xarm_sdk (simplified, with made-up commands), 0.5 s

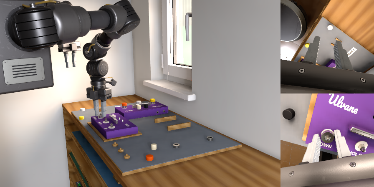R 420 45 65, 0 0 -100, 32 -95 0, 29. L 450 375 263, 0 0 -100, 99 14 0, 30. Base. Camera -218 -1070 420, 60 77 -21, 78 -62 -4
right.set_servo_cartesian([420.0, 45.4, 64.5, 179.9, 0.1, 18.5])
right.set_gripper_position(226)
left.set_servo_cartesian([450.0, 374.8, 262.5, -179.9, -0.1, 98.1])
left.set_gripper_position(231)
base.move(0.0, 0.0, 0.0)

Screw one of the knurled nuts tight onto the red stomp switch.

right.set_servo_cartesian([419.7, 44.7, 64.0, 179.9, 0.1, 83.3])
left.set_servo_cartesian([450.2, 374.7, 262.9, -179.9, -0.1, 98.1])
base.move(-0.1, 0.0, 0.0)
